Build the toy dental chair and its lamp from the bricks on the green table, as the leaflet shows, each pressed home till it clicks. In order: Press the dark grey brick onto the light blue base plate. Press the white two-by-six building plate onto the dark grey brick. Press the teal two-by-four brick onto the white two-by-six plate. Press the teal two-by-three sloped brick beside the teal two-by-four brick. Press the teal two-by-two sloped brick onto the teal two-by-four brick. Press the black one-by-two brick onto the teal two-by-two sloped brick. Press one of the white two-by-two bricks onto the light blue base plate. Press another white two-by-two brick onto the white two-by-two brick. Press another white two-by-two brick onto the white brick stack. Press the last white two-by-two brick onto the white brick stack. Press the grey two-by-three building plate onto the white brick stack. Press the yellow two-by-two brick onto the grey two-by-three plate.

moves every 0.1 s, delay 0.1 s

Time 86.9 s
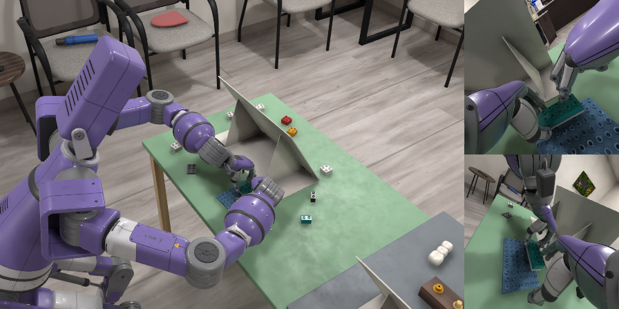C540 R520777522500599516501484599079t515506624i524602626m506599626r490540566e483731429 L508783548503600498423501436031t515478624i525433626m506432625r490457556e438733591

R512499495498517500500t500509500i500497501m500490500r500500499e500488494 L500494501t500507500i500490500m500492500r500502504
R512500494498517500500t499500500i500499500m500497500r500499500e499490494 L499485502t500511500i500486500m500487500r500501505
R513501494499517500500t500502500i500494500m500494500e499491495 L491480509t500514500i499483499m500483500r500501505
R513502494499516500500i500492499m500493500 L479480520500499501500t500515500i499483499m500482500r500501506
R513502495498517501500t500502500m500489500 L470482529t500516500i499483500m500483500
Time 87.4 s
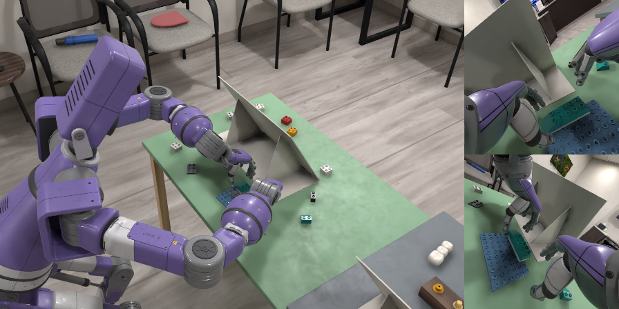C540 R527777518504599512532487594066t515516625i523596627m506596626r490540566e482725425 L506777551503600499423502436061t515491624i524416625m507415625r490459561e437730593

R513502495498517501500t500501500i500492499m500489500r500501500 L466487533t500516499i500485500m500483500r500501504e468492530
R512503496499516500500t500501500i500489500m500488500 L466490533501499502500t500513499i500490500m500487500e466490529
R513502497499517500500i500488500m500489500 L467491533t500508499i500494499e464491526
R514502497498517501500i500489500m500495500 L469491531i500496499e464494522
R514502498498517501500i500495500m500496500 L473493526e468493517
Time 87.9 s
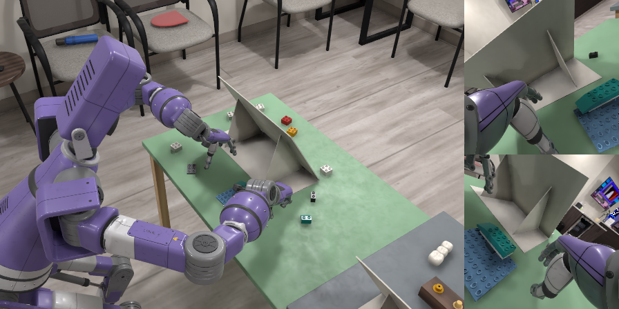C540 R534778516506600508561490579047t515518625i524581625m506578626r490540566e483722426 L487770569502600500424501435096t515512623i524396625m507394625r490460566e420726609

R514503499499517501500t500502500i500499500m500497499 L480495519501500502500e476495512
R514503500499517501500t501514497i500494499m500491498r500500498 L486496514e482498508
R514503500499517501500t500500499i500499500m500499500r500499500 L492498509500499501500e490498504
R514502501499516501500t500496500i500499500m500502500
R514502502499516501500m500504501r500500501 L500500500
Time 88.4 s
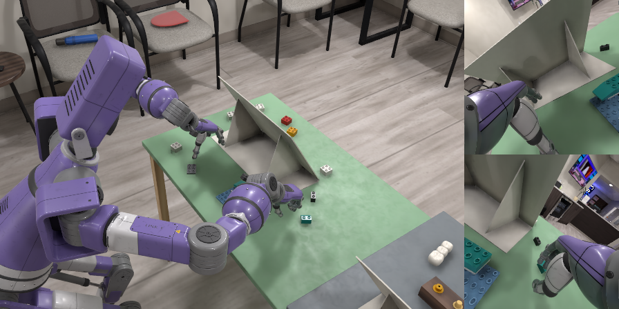C540 R542779515505600504583494555035t516523623i524575625m506572625r490540565e485722432 L479767577500600500424500434096t515512623i524394624m507394625r490460566e407724615

R514503503499517501500
R514503503499517501500
R514502503499516501500e503498522
R514502504499516501500e502497524
R514502504499517501500
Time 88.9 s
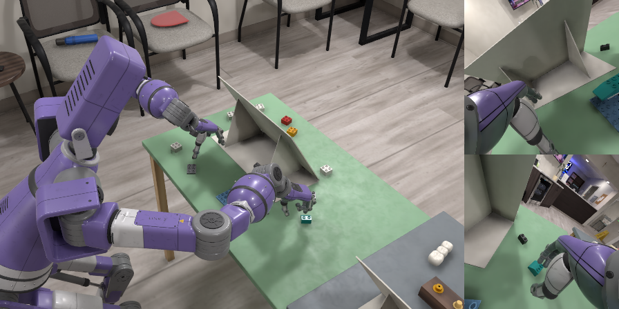C540 R550781516503600501596497527042t515518624i524575625m506575625r490540566e487723443 L479767577500600500425500434096t515512623i524394624m507394625r490460566e407724615

R514503504500517502500
R514504504500516502500
R512506503499513501500
R509507502499509500500
R506506501
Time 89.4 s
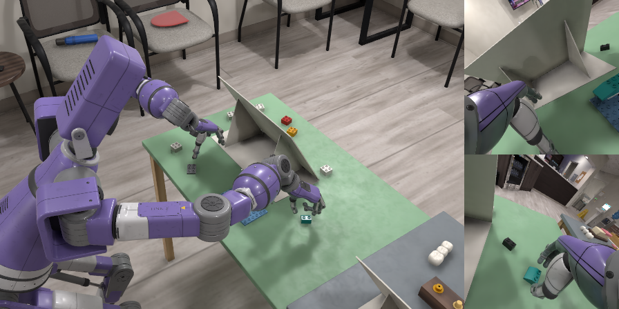C540 R557783518499600500600501499042t515518624i524575625m506575625r490540566e486724458 L479767577500600500425500434096t515512623i524394624m507394625r490460566e407723615

R503503501500501499500
hold
R500501500500500500500
hold
hold
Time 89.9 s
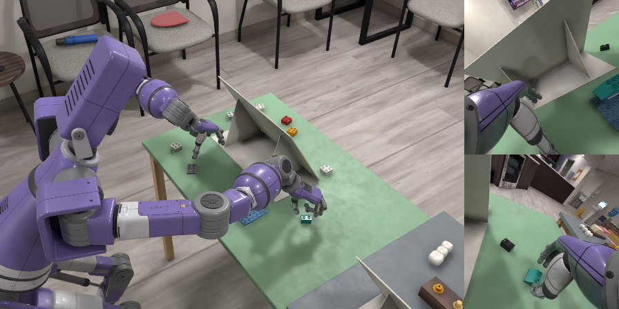C540 R558785519500600500600500496042t515518624i524575625m506575625r490540566e486725461 L479767577500600500425500434096t515512623i524394624m507394625r490460566e407723615

R500501500
R500508498500501500500
R500514497
R500515498
R500511500
R500506501
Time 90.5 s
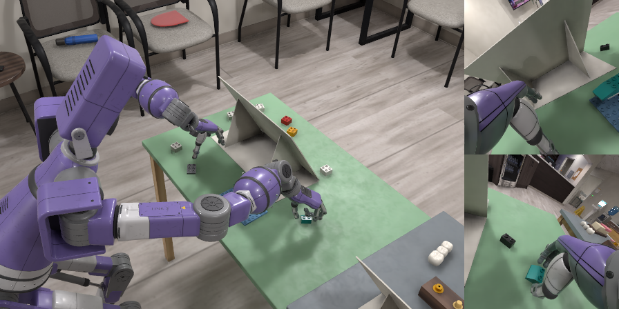C540 R558789518500600500600500495042t515518624i524575625m506575625r490540566e486728461 L479767577500600500425500434096t515512623i524394624m507394625r490460566e407723615

hold
hold
hold
R500501500t500505500i500496500m500495500
hold
Rt500505500i500496500m500495500
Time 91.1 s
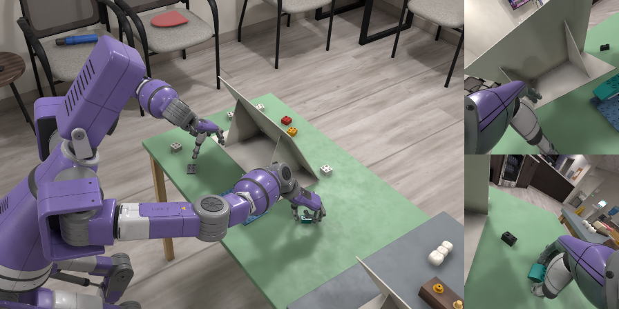C540 R558791518500600500600500495038t515520624i524573625m506572625r490540566e485729462 L479767577500600500425500434096t515512623i524394624m507394625r490460566e407723615

Rt500504500i500496500m500495500
Ri500496500m500495500
Rt500503500i500496500m500494500 L501500499500501500500
Rt499498500i500495500m500500499 L503501495501506499500
Rt500506499i500498500m500497499 L506503490501512498500
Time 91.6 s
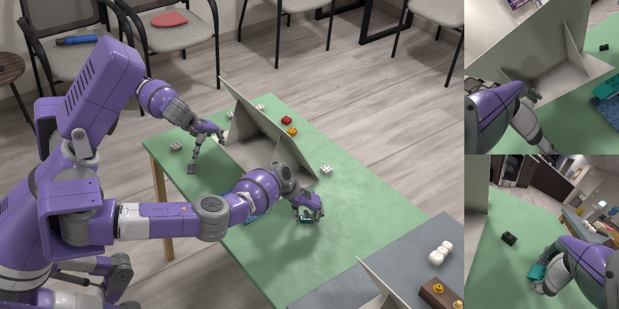C540 R558791518500600500600500495029t515523624i524568625m506567626r490540566e485729462 L479767577500600500423500436096t515512623i524394624m507394625r490460566e407723615

Rt501520495i499493498m500491496r500500498 L508504487501515498500
R500499500t503532489i498488496m499485494r500500497 L508504486501515498500
R500491499t504533488i498485495m499483493r500500497 L509504486501516498500
R499481500500498500500t503533488i498484495m499482493r500500497 L509504486501516498500
R490474501500492500500r500500497e504483481 L508504486501516498500
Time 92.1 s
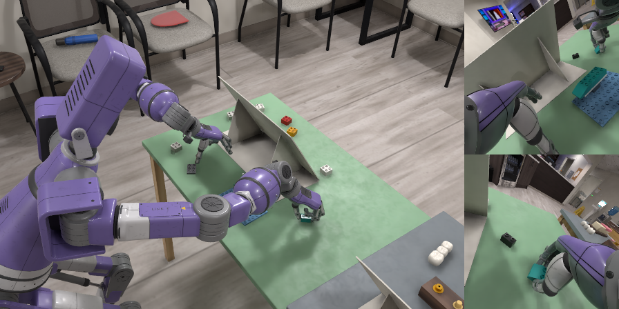C540 R558788518500600500600500496026t516526624i523567625m506566625r490540563e486728461 L484770569504600502408504460096t515512623i524394624m507394625r490460566e407725615

R479470501500486500500r500500497e505480470 L508504486500516497500
R468477501500483500500r500501497e502485464 L509503487500516497500
R460487503500482501500e500491467 L509504487500515497500
R457493508500482501500r500501497e499494474 L508505486500515497500
R457495513500482501500e499496484 L508504487500516498500
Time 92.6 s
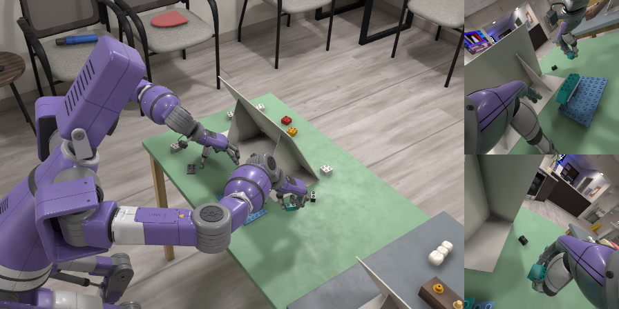C540 R543777519501600500597499523026t515526624i523566625m506566625r490541559e487720446 L489772561509600501401509490096t515512623i524394624m507394625r490460566e408727614

R459495519500482501500e499497492 L509504487500516498500
R462496524500482501500r500501499e500498500 L509504486499516497500
R468497524500484501500e501498506 L508505487499516497500
R474498522500486501500 L508506488499516497500
R482500516500490501500 L507508489499515498500e504500498
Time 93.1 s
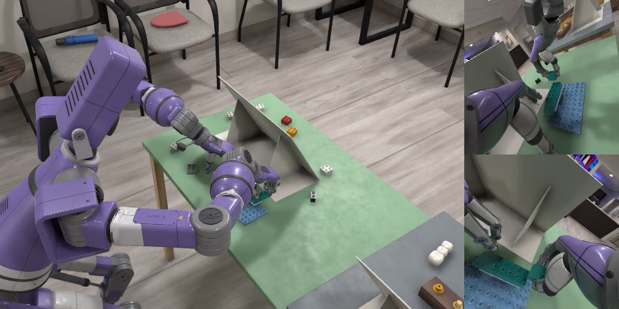C540 R523774531501600500585500553026t515526624i523566625m506566625r490542556e487718443 L494774554514599497403514520096t515512623i524394624m507394625r490460566e409728614

R488503511500494501500 L507511490499515498500e504500498
R494504505 L505512494499511498500e501503499
R498503502 L501513497500506499500e500505499
R500502500 L500511499e500505499
R500502500 L500509500500501500500e500502500
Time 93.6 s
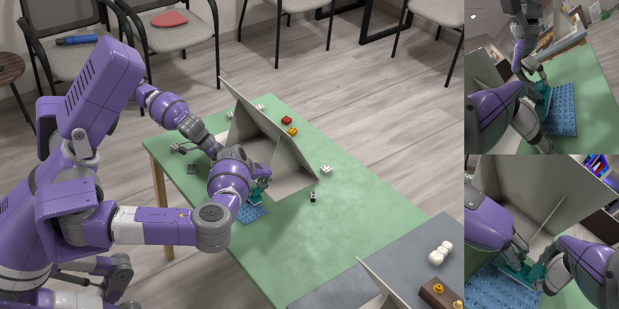C540 R518776535500600500580500559026t515526624i523566625m506566625r490543556e487719445 L496780550515599494410517539096t515512623i524394624m507394625r490460566e411729613

Le500502500
R500501500
hold
Lm500502501
Li500501500
hold
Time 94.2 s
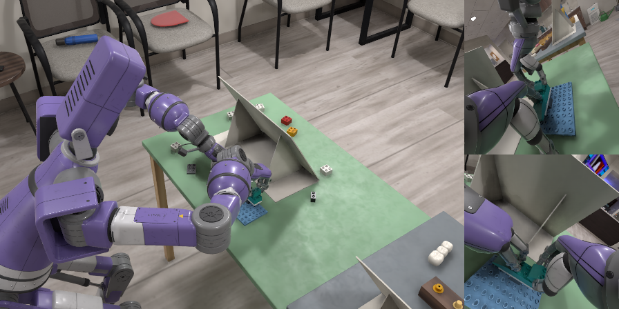C540 R518776535500600500581500559026t515526624i523566625m506566625r490543556e487719445 L496781550517598493410518540096t515512623i524394624m507393625r490460566e411730613

hold
Lm499502501
Lm499503501
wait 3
Lm500503501
hold
hold
R501501499500498498500
R502502498500496497500
hold
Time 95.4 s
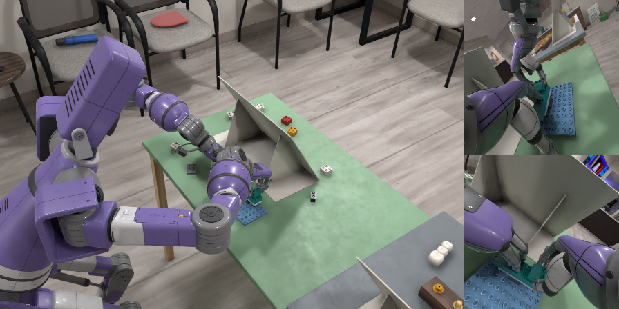C540 R518776534501600500580499560026t515526624i523566625m506566625r490543556e487720445 L496781550517598493410518540096t515512623i524395624m506393625r490460566e410730613

R501502499500499500500 Lm500504500
R501503500
R500503500 Lm500504501
R500504500 L499505500
R500506500 L499507500i500499500
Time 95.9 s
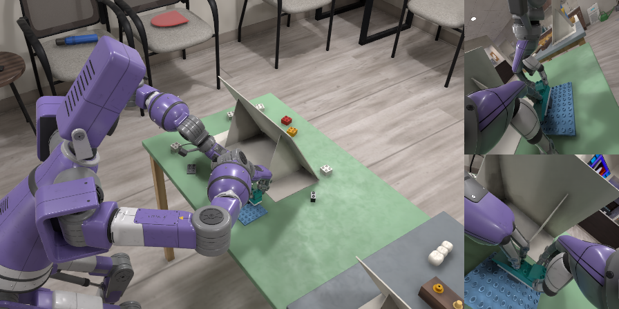C540 R519777534502600500578498562026t515526624i523566625m506566625r490543556e487720444 L496781550517598493410518540096t515512623i524395624m506393625r490460566e411730613

R499508500 L499508501
R499511499 L500510501
R499513499 L500511500
R498513499 L499512501m500505502
hold
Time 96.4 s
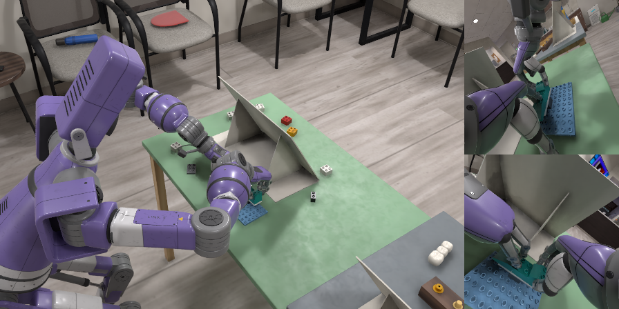C540 R518779534503600501578497562026t515526624i523566625m505566625r490543556e487721444 L496782550519598493410520540096t515512623i524394624m506393625r490460566e410731613

R499512499 L500510501m500506502
R500507500 L500507500
R500502500 L500504500m501507502
R500501500 L500504501
Li501500500
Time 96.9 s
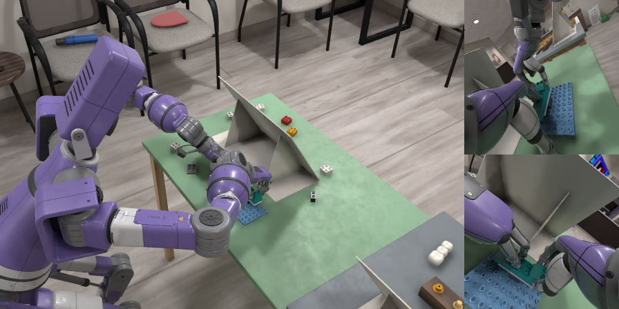C540 R518778534502600500578498562026t515526624i523566625m505566626r490543556e487721444 L496782550519598492410520540096t515512623i524394624m506393625r490460566e410731613

Lm500507502
hold
Rt502525492i499488497m500487495 Li499500500
R500501500t501509498i500496499m500495498 L499505500
R500500500t500499500i500501500m500501500
Rt500499500i500501500 L499504500
Rt500498500i500501500m500501500 Lm500507502
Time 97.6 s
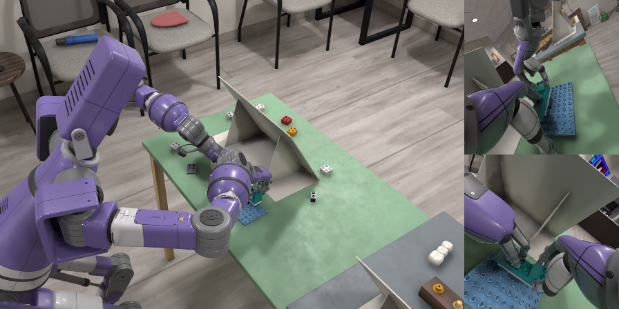C540 R518778534502600500578499562029t515524624i523568626m506568626r490543556e487721444 L496781550518598493410519540096t515512623i524395624m507393625r490460566e410731613

Rt500498500i500502500m500502500 Li500499499
R501498500t500496500i500505500m500505500r500499502 L499502501
R501491500t500497500r500499505 L499495501
R500482500t500499500i500501500r500499505e500487499 L499486500i500499500
R500474500m501500499r500499506 L500476500
R500470500r500499505 L500470500i500501501m500496499
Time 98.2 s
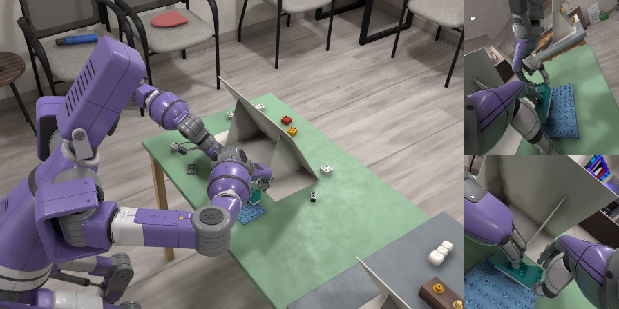C540 R519774534502600500578499562038t515520624i523573626m506573626r490541560e487719444 L496779550516598493410517540096t515512623i524393624m506399627r490460566e410729613

R500475500 L500475500m500494498
R500482500r500500502 L500483500
R500492501 L500491500
hold
R500500500
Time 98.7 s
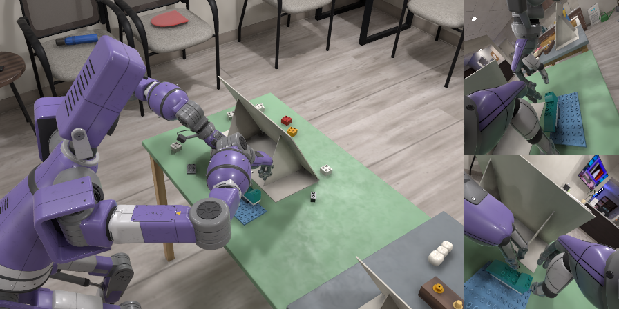C540 R518763534502600500578498562037t515521624i523572626m507572625r490540566e487713444 L496767550515599494410517540096t515512623i524394624m507394625r490460566e411724613

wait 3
Ri500502500m500499500
Rt500493502i499510502m499492496
Rt500481501i496522501m498479480
Rt500473499i493527498m499473461
Rt500475497i494522496m501482457
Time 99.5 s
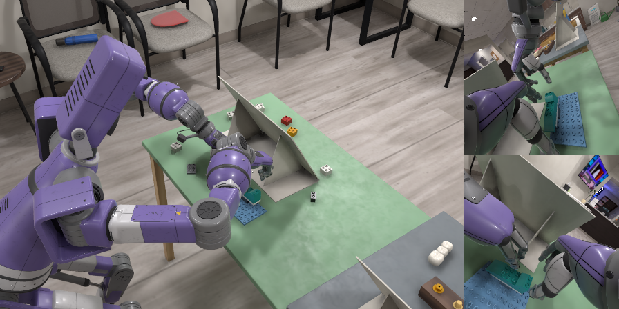C540 R518763534502600500578499562049t515508626i521589627m505555611r490540566e487713444 L496767550515599493410517540096t515512623i524394624m507394625r490460566e411724613

Ri495512497
Ri498505499m501499491
Rm500500497
hold
R501500495500498500500t500510501i500496501 L496500499500502500500
